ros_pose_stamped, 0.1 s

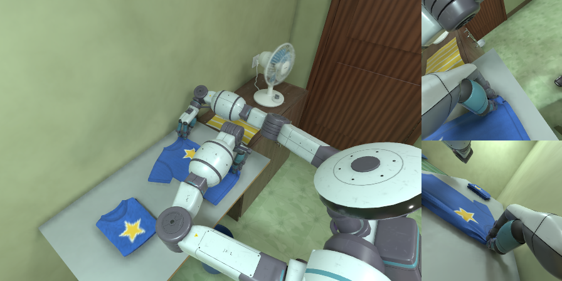R 955 -267 31, 3 35 -94, 8 93 35, 0, tips 21 49 153, 30 63 155, 5 60 153. L 599 -216 26, 4 34 -94, 9 94 34, 0, tips 21 -43 154, 30 -63 155, 6 -63 155. Camera 267 518 970, 40 -61 -69, -84 -54 0
right_pose: {position: {x: 0.9548, y: -0.2670, z: 0.0313}, orientation: {x: 0.044, y: 0.983, z: 0.179, w: 0.008}}
right_gripper: {position: 0.0000}
right_thumb: {thumb_x: 0.0211, thumb_y: 0.0488, thumb_z: 0.1532}
right_index: {index_x: 0.0302, index_y: 0.0626, index_z: 0.1548}
right_middle: {middle_x: 0.0049, middle_y: 0.0604, middle_z: 0.1529}
left_pose: {position: {x: 0.5992, y: -0.2163, z: 0.0262}, orientation: {x: 0.050, y: 0.984, z: 0.172, w: 0.013}}
left_gripper: {position: 0.0000}
left_thumb: {thumb_x: 0.0207, thumb_y: -0.0428, thumb_z: 0.1542}
left_index: {index_x: 0.0296, index_y: -0.0629, index_z: 0.1550}
left_middle: {middle_x: 0.0062, middle_y: -0.0625, middle_z: 0.1550}

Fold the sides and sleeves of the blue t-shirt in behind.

right_pose: {position: {x: 0.9545, y: -0.2684, z: 0.0313}, orientation: {x: 0.044, y: 0.983, z: 0.179, w: 0.008}}
right_thumb: {thumb_x: 0.0241, thumb_y: 0.0748, thumb_z: 0.1422}
right_index: {index_x: 0.0282, index_y: 0.0446, index_z: 0.1478}
right_middle: {middle_x: 0.0059, middle_y: 0.0574, middle_z: 0.1509}
left_pose: {position: {x: 0.5995, y: -0.2185, z: 0.0272}, orientation: {x: 0.050, y: 0.984, z: 0.173, w: 0.013}}
left_thumb: {thumb_x: 0.0247, thumb_y: -0.0738, thumb_z: 0.1422}
left_index: {index_x: 0.0286, index_y: -0.0449, index_z: 0.1470}
left_middle: {middle_x: 0.0062, middle_y: -0.0555, middle_z: 0.1500}
